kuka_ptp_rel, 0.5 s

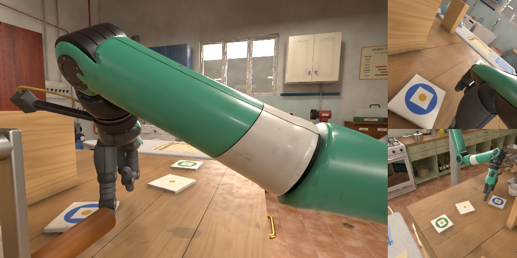R joints -48 17 99 -37 -101 60, 547 341 43, 1 -1 -100, 91 -42 2, 79, tips 21 -10 153, 21 126 154, 8 54 92. Camera 146 391 216, 88 -46 -10, -47 -88 1

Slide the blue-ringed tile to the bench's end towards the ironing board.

PTP_REL {A1 -0.73, A2 3.34, A3 -8.14, A4 0.34, A5 3.89, A6 3.37}
GRIP(79.8)
